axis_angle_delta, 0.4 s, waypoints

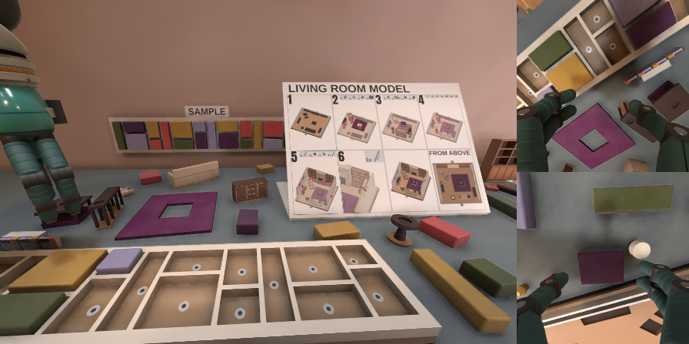R 397 -702 55, -1 -1 -100, 93 -38 0, 91, tips 0 -55 145, 12 54 147, -12 53 146. L 473 244 105, 0 -1 -100, 68 73 0, 70, tips 0 44 146, 12 -43 147, -12 -43 146. Base. Camera 197 -14 228, 93 -14 -33, -15 -99 0

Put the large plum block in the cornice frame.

right position: -0.2 0.0 -2.9; rotation: -0.04 0.65 -0.76 0.4; gripper: 8.0; thumb: 0.0 0.3 0.0; index: 0.0 -0.7 0.0; middle: 0.0 -0.9 0.0
left position: 0.0 0.0 0.0; rotation: 0.14 0.29 0.94 0.1; gripper: 7.0; thumb: 0.0 0.0 0.0; index: 0.0 0.0 0.0; middle: 0.0 0.0 0.0
base: 0.0 0.0 0.0
